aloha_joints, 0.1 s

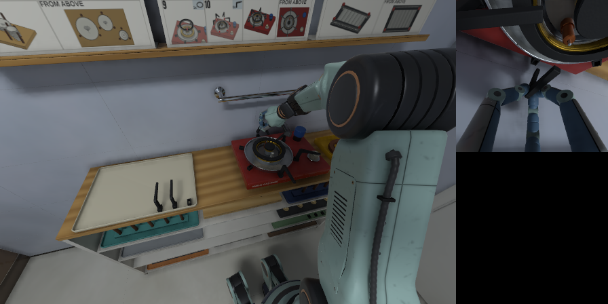R joints 30 17 97 54 34 -144, 574 -219 143, 63 7 -77, 16 96 22, 4, tips 0 -12 147, 6 6 144, -6 6 143. Torso joints 151. Base. Head -23 45. Camera 58 179 584, 65 -27 -71, -39 -92 0
[0.522, 0.289, 1.687, 0.934, 0.592, -2.512, 0.03, 0.000, -0.012, 0.147, 0.006, 0.006, 0.144, -0.006, 0.006, 0.143, 0.151, 0.000, 0.000, 0.000, -0.395, 0.784]

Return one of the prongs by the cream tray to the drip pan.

[0.523, 0.291, 1.693, 0.940, 0.583, -2.514, 0.00, 0.000, 0.004, 0.137, -0.007, -0.005, 0.134, 0.005, -0.004, 0.135, 0.151, 0.000, 0.000, 0.000, -0.394, 0.784]
